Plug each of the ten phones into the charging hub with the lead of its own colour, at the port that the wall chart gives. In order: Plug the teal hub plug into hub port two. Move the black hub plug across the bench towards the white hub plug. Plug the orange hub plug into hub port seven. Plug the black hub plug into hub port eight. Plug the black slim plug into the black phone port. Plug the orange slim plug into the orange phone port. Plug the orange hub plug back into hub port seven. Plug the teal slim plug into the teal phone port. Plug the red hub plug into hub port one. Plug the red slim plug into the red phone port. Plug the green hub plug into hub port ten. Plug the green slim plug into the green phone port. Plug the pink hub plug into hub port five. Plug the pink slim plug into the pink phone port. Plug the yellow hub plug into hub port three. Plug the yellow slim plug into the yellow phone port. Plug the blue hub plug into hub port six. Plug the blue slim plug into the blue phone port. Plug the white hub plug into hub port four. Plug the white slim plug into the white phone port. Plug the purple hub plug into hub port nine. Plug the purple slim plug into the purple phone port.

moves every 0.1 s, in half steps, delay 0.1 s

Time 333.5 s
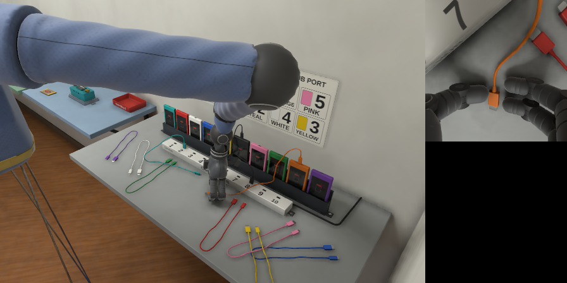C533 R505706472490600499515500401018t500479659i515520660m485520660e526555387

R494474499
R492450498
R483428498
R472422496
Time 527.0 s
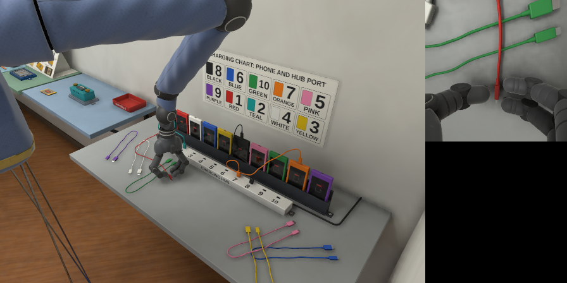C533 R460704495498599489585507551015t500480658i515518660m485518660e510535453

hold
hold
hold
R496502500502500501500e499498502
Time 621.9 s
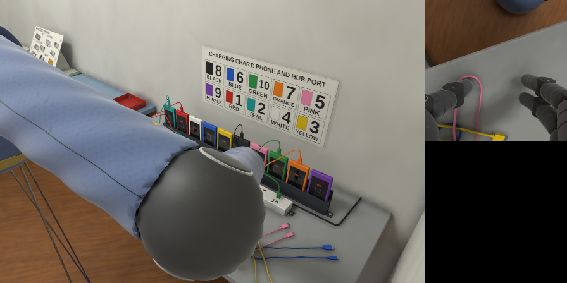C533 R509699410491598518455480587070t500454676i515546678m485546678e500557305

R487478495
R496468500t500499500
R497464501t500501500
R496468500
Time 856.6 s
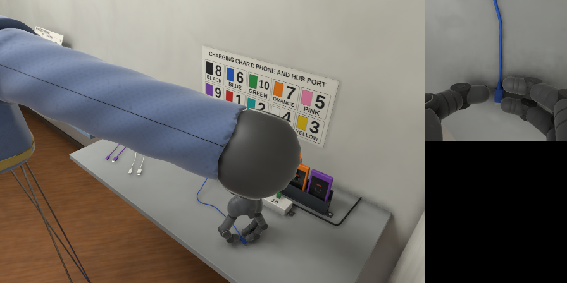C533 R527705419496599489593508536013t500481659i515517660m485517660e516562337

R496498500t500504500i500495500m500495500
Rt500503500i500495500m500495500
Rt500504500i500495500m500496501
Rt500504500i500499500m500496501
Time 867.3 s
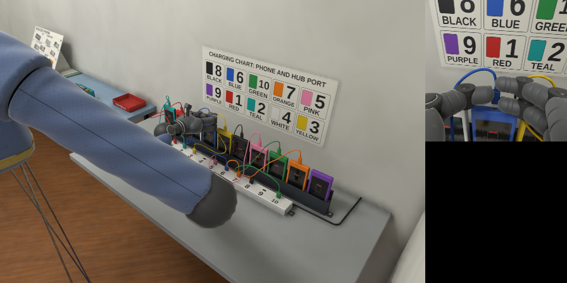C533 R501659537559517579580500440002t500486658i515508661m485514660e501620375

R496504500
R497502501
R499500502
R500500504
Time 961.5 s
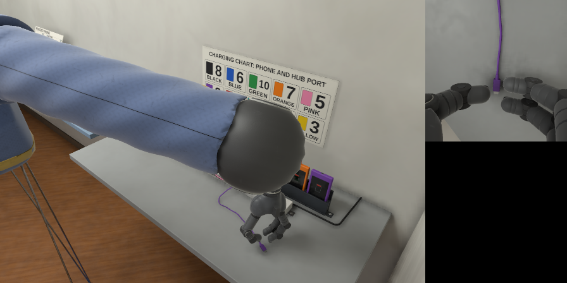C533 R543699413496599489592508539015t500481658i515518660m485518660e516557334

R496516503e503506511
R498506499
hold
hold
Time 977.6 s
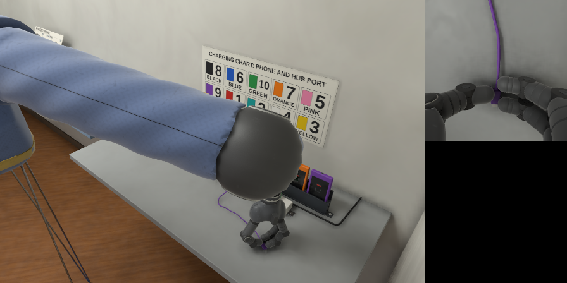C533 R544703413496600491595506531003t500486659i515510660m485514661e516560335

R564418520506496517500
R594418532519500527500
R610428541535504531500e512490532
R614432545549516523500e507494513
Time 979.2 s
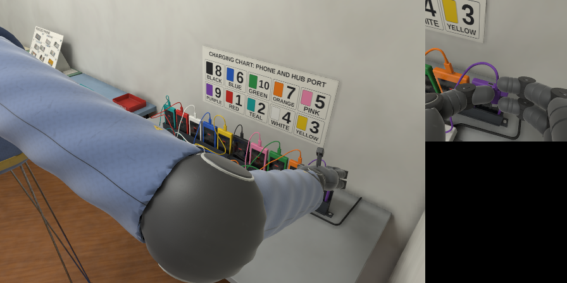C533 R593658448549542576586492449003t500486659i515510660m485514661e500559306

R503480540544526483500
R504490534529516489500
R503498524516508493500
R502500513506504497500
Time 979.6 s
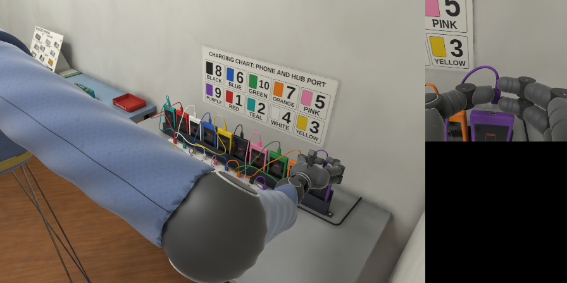C533 R596655455563517576577499436003t500486659i515510660m485514661e503570313

hold
hold
R495496502
hold
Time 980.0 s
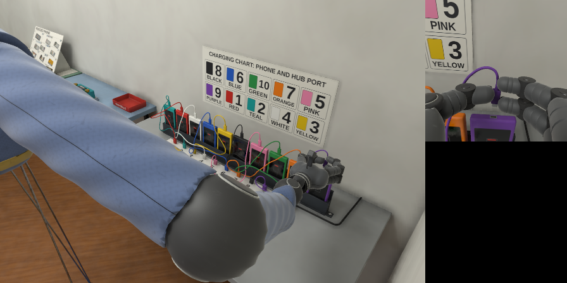C533 R596655456564515575576499435003t500486659i515510660m485514661e503572315

hold
hold
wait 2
R496498500501500498500
R494502499500498496500
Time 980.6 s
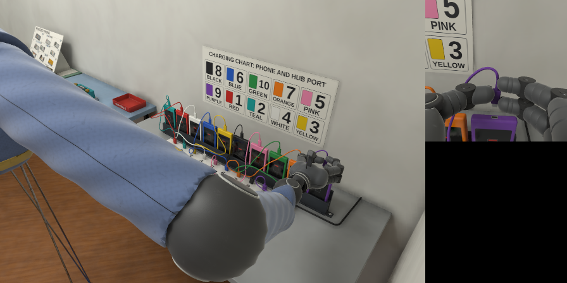C533 R596655456564515575576499435003t500486659i515510660m485514661e503572315

R494506499498496495500
R495506497498496495500
R495508497498496495500
R495508497498498495500
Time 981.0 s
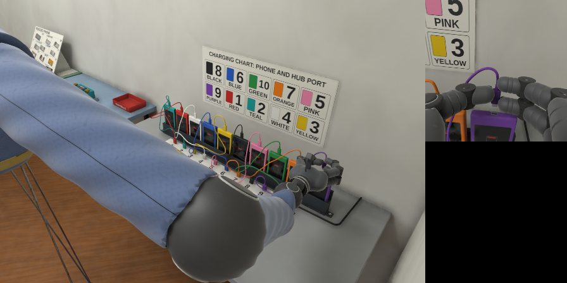C533 R596657456563514577578496437003t500486659i515510660m485514661e503574316

R494508499
R494508499499498497500
R497506498
R498504499
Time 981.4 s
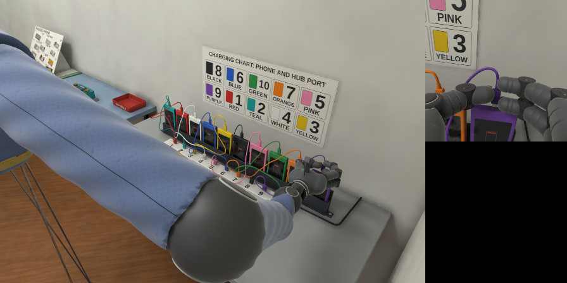C533 R595660456562513577578494438003t500486659i515510660m485514661e503575316

R499502502
R500500504
R500500504
hold
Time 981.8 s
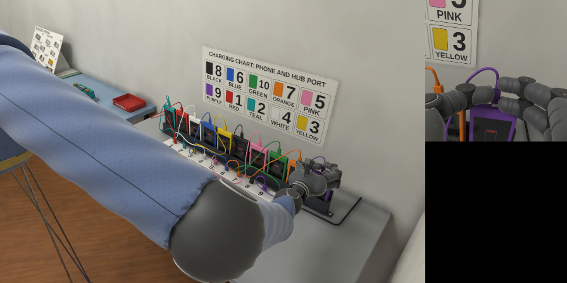C533 R596661456562513577578494438003t500486659i515510660m485514661e503576317

R499498502
R499500502
R499500502
R497496501
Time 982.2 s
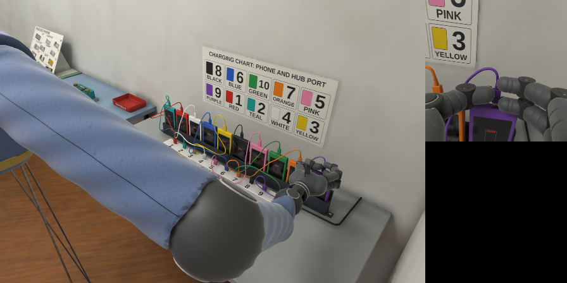C533 R596661456562513577578494438003t500486658i515510660m485514661e503577318

R497494501
hold
hold
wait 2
R497498501t500514491i500488493m500486492
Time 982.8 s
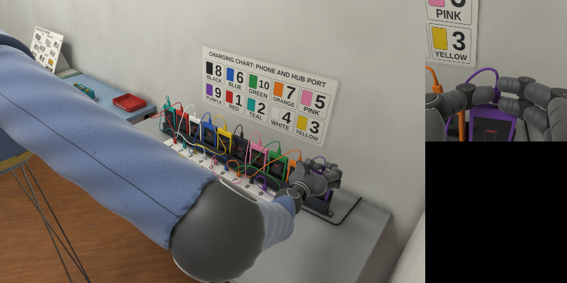C533 R596661456562513577578494438003t500486658i515510660m485514661e503577318

R499504502t500521486i500483489m500481489
R497512501t500521485m500480488
R497518501i500482488
R497524501t500521485
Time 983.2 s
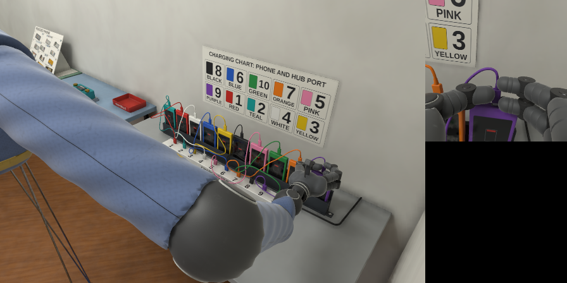C533 R596662456562512577578494438003t500487658i515510661m485514661e503577318

R500522500503500504500
R498516499502500505500
R496518503491500500500
R494518503484500496500
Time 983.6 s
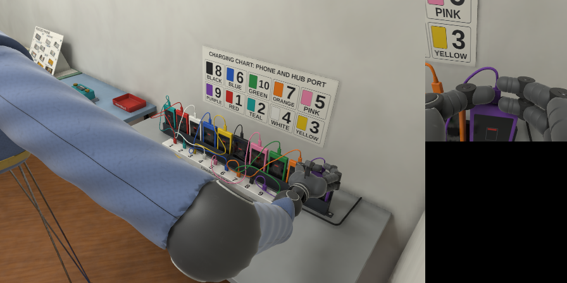C533 R596663456562513577578495438003t500487659i515510661m485514661e503579319

R493518501489500496500
hold
R494518499499500502500
hold
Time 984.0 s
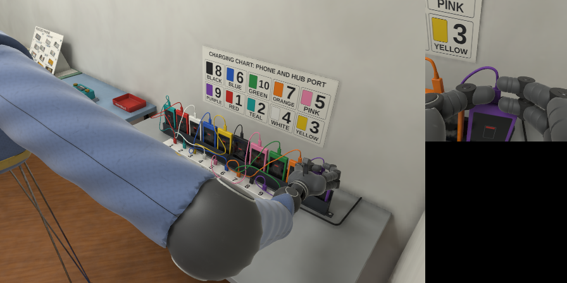C533 R596663457563516576578488438003t500487659i515510661m485514661e504577318

hold
R494508499t500521486i500483488m500480489
R494500499t500513491i500490492m500487493
R496498500t500500498i500502497m500499497
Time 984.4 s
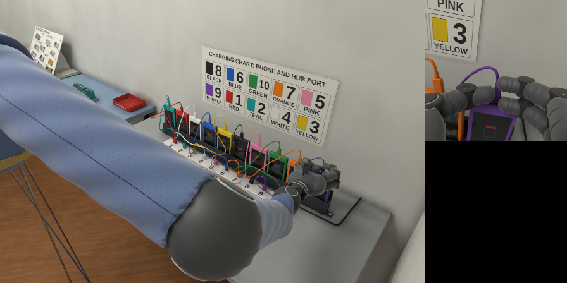C533 R595663457563517576578488438003t500487659i515510661m485514661e504577318

Rt500493501i500509499m500505499
Rt500491501i500510500m500506500
Rt500492501i500509501m500507501
Rt500497500i500504500
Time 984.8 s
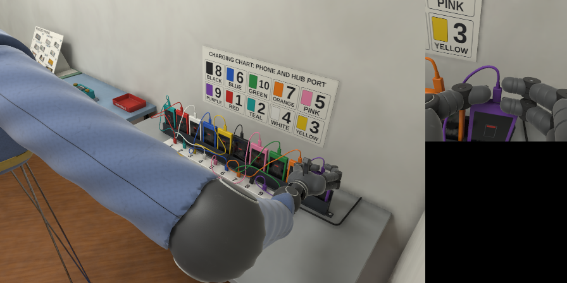C533 R595663457563517576578489438015t500480659i515518660m485517659e503576317

Ri500501500m500504501
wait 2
Rm500500501
hold
Rm500499500
R497496498t500496500i500504500m500504500
R488496489t500493500i500506500m500507500
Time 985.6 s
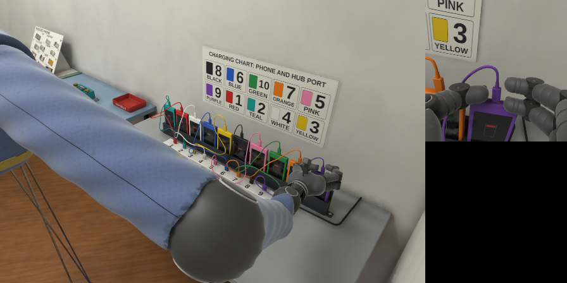C533 R595663456563517576578489438020t500479659i515520660m485521661e503576317

R478492478t500494500i500506500m500507500
R464488462m500503500
R455484450
R450482442m500499500
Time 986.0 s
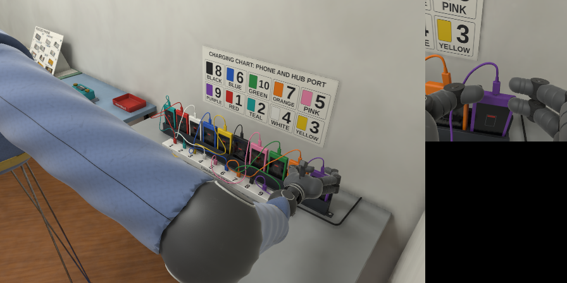C533 R590662451563517576578489438032t500472659i515526660m485528661e502574313

R451476443
R452472446
R455466450
R458464456
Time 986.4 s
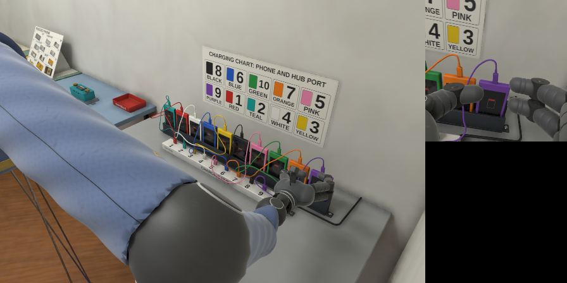C533 R581657439563517576578489438032t500472659i515526660m485527660e497566303

R466464463
R477470476
R485480485
hold
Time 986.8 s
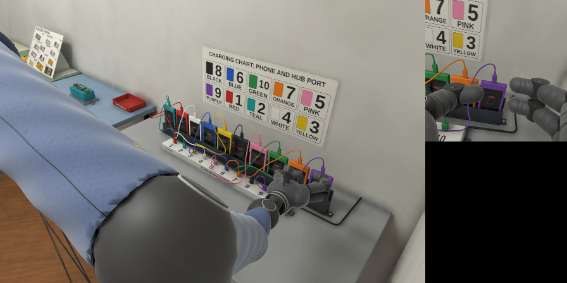C533 R575651432563517576578489438032t500472659i515526660m485527660e493558296

hold
hold
hold
hold
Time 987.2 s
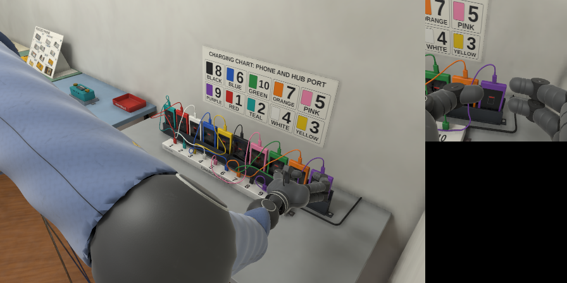C533 R575651432563517576578489438032t500472659i515526660m485527660e492557296

hold
hold
hold
hold
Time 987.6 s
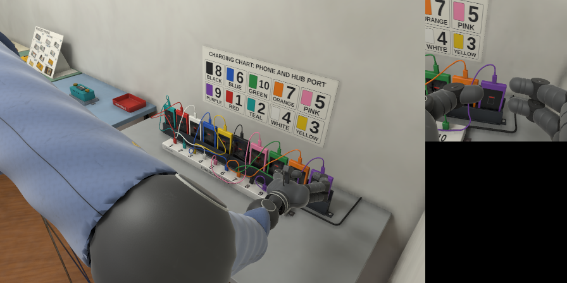C533 R575651431563517576578489438032t500472659i515526660m485527660e492557296

hold
hold
hold
hold
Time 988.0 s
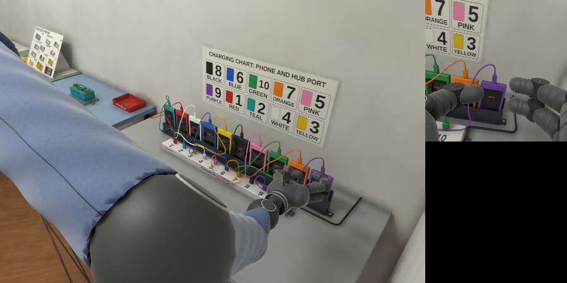C533 R575651431563517576578489438032t500472659i515526660m485527660e492557296

done
